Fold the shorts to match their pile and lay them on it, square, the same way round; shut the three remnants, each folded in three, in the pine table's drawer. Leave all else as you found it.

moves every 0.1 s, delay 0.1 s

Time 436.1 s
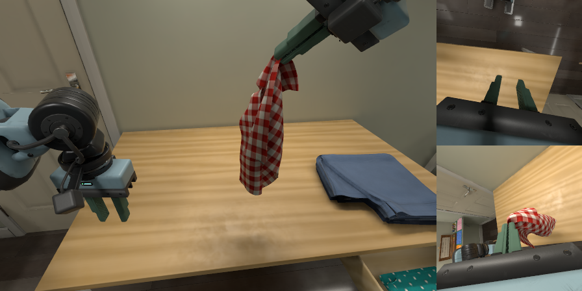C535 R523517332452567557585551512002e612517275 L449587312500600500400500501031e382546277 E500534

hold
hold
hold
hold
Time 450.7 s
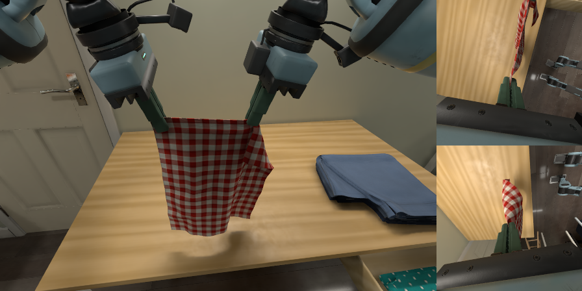C535 R514543329475596514511517402002e591522289 L477543325522595520512518402002e400520284 E500534

hold
hold
hold
hold
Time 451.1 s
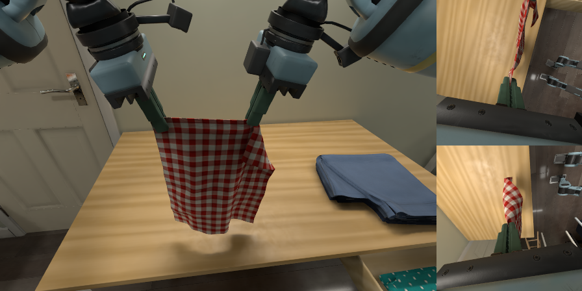C535 R514543329475596514511517402002e591522289 L477543325522595520512518402002e400520284 E500534

hold
hold
hold
hold
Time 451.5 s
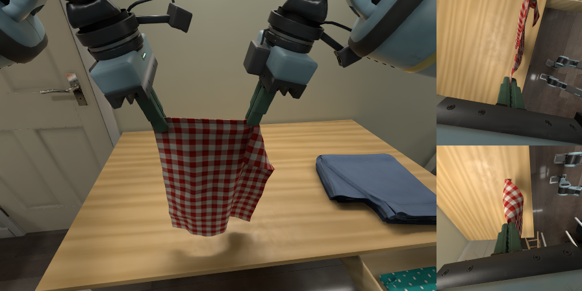C535 R514543329475596514511517402002e591522289 L477543325522595520512518402002e400520284 E500534

hold
hold
hold
hold
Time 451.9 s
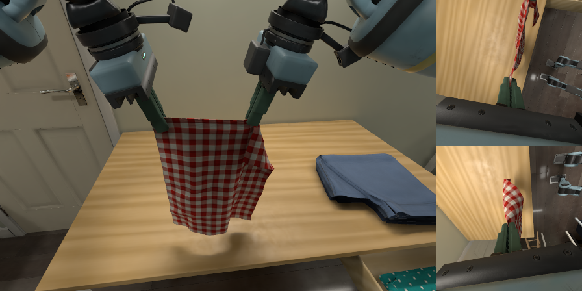C535 R514543329475596514511517402002e591522289 L477543325522595520512518402002e400520284 E500534

hold
hold
hold
hold
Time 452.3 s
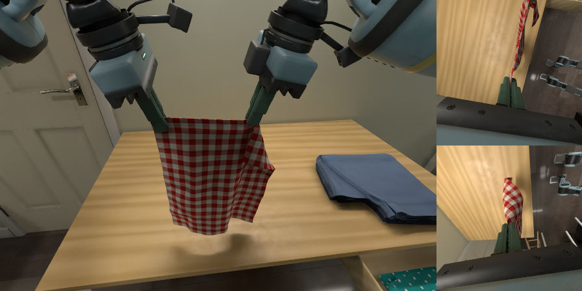C535 R514543329475596514511517402002e591522289 L477543325522595520512518402002e400520284 E500534

hold
hold
hold
hold
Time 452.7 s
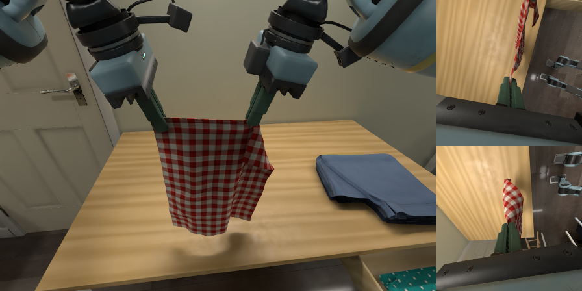C535 R514543329475596514511517402002e591522289 L477543325522595520512518402002e400520284 E500534

hold
hold
hold
R501500500501500500509
R502499500501500500520
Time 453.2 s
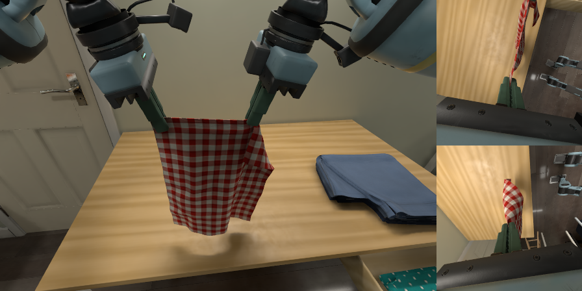C535 R514543329475596514511517402002e591522289 L477543325522595520512518402002e400520284 E500534

hold
R503498500500500499504 L500500500500501501500
R511495499503498497500 L502498503503504503500
R520491498507495496505 L504496507507506505500
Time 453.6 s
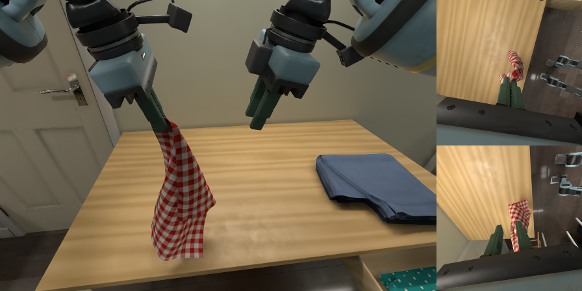C535 R516542329476596515512518402026e592521288 L477543325521596520510518402002e401519284 E500534

R525489497509493496500 L505494509509507506500
R525491497510492495500 L505494509509508506500
R517500498510492494500 L504495508510509507500
R508508500511491493500 L503496508512510507500
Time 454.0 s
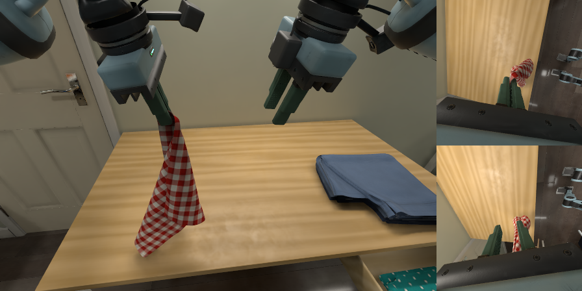C535 R525539328480595524522529407031e598521285 L479541329517594529499529404002e403517284 E500534

R503512501512491493500e510502495 L502496508512510507500
R503512501512491493500 L502496507512510508500
R503512501512491494500 L503495507512510508500e501493497
R503512501512491494500 L504495507512510508500
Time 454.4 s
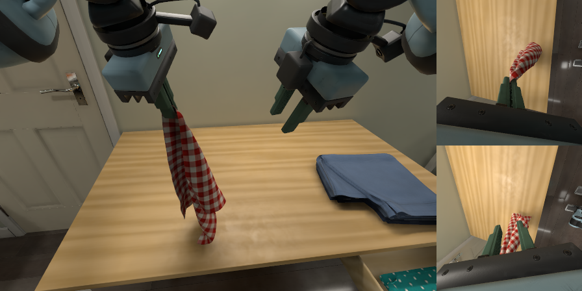C535 R527543328485591538537541417031e603521283 L480539332512590543482544412002e405515284 E500534

R503512501511490493500 L503496508512510508500
R503511501511491493500 L503496508512510508500
R502511501512491494500 L503495507512510508500
R503512501512491494500 L504495507512510508500
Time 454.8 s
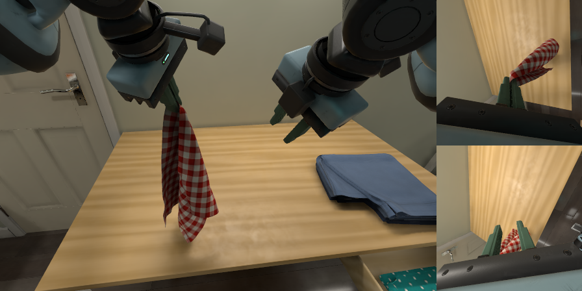C535 R529548329487585551552550431031e607524281 L481537335509582557464555425002e405513283 E500534

R503512500512491493500 L504495507512510507500
R503511500512491493500 L504496507512511507500
R502511501512490494500 L504495507512510508500
R502511501511491494500 L504495507511510508500
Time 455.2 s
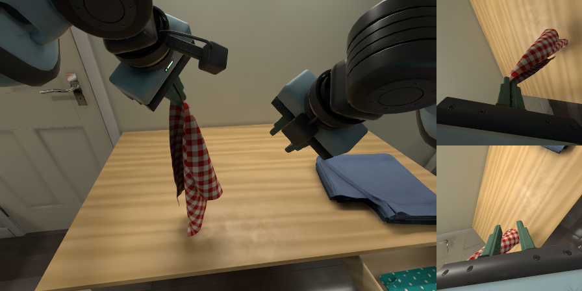C535 R530553329487575564566555449031e611528280 L483535338510572569447562443002e404513283 E500534

R502511501511491494500 L505495507511510508500
R502511500512491493500e510506494 L504495507512510508500e495499497
R502511500512491493500 L504495507512510508500e495499497
R501511500512491493500 L504495506512510507500e495500497
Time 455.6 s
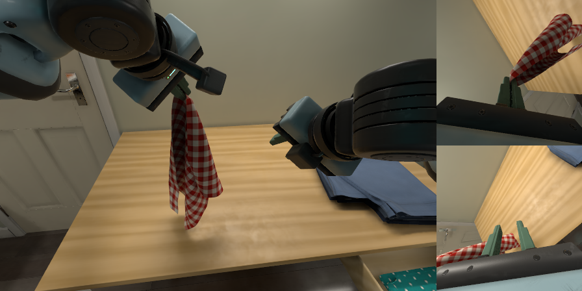C535 R531558329484563576578555471031e617532277 L485533341513559580431563465002e403513282 E500534

R496512500512490493500 L504496506510509506500
R492513499512490493500 L502497505508507505500
R489512499513490494500 L502497505507506504500
R488513498513490493500 L502497505506506504500
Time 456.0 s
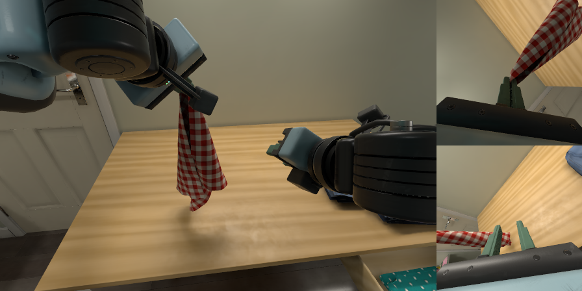C535 R529563329478551583586550493031e618537277 L487531343518548586422560483002e401513281 E500534

R488513498513490493500 L502497505506505504500
R488513498513490493500e497511503 L502497504507505505500
R488513498512490493500 L502497504507506505500
R488512498512490493500 L502497505507506504500
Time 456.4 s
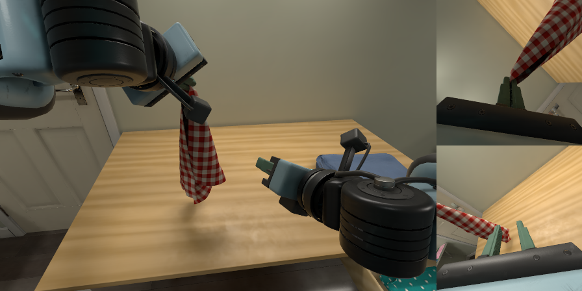C535 R524568328470538588590542512031e617541278 L488530345522542588418557493002e400514281 E500534

R488513498513490493500 L502498505507506504500
R488513498513490493500 L502498504506506504500
R488513497513490493500 L503497504506506505500
R487513497513490493500e499514501 L503497504507506505500
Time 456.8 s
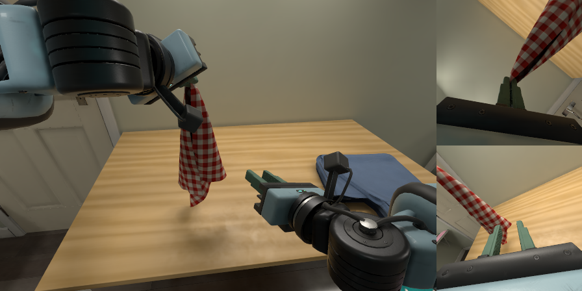C535 R519574327460525588590528532031e617548279 L488529347527535590415552506002e398515281 E500534

R488513497513490494500e498511501 L502497504507505504500
R488513497513490493500 L502497504507506504500
R487513496513490493500 L502497505507506504500
R488512496512491494500 L502497504506505504500
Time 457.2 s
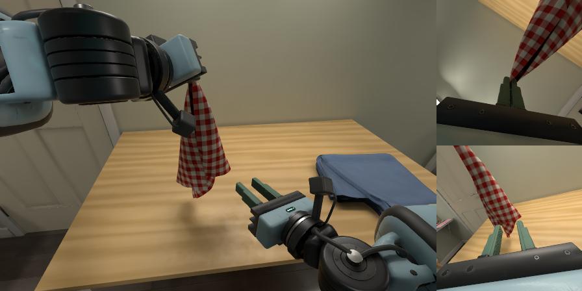C535 R513580325448512585585509551031e616554279 L490527349533527590412544519002e396517280 E500534

R493508498507494496500 L501499502504503503500
R498503499
hold
hold
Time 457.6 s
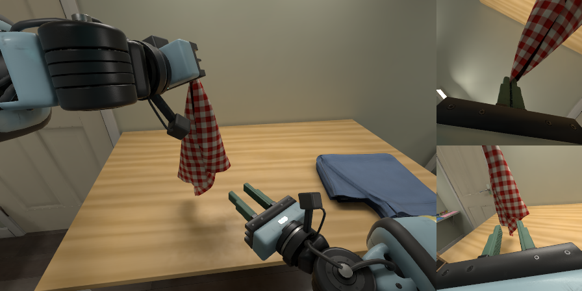C535 R510582324442507581582500558031e616557279 L490526350536524590412540525002e396518280 E500534

hold
hold
hold
hold
